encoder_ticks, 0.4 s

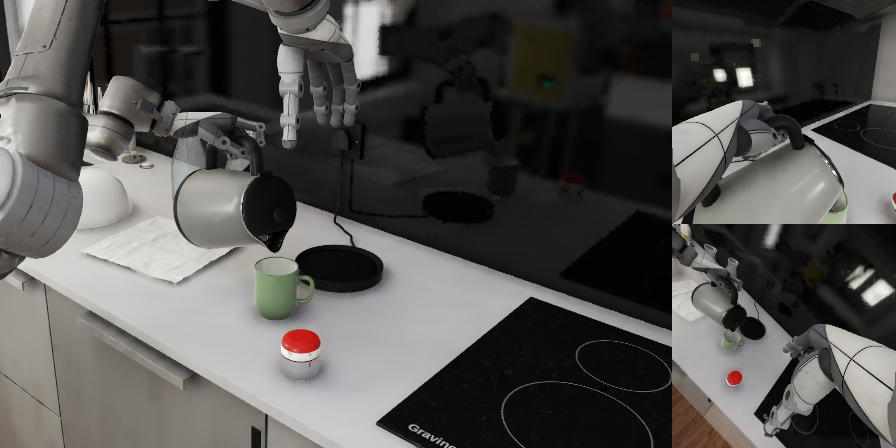R joints 142 15 92 114 -107 -96 -100, 333 -454 433, 0 0 -100, 100 0 0, 104, tips 9 -10 133, 25 112 135, 7 113 135, -11 113 131. L joints 80 35 -73 109 35 -35 91, 614 -186 248, -3 -64 -77, -80 48 -37, 0, tips 24 -79 122, 25 -85 105, 6 -54 81, -13 -51 76. Torso joints 741. Camera -430 -835 661, 84 37 -39, 42 -91 5
3668,2217,3093,3349,828,957,905,104,9,-10,133,25,112,135,7,113,135,-11,113,131,2954,2449,1217,3294,2446,1644,3083,0,24,-79,122,25,-85,105,6,-54,81,-13,-51,76,741

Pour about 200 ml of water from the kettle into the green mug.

3669,2217,3093,3351,828,957,904,104,9,-10,133,25,112,135,7,113,135,-11,113,131,2998,2449,1197,3299,2475,1612,3069,0,28,-95,110,25,-79,103,6,-53,78,-13,-52,73,742
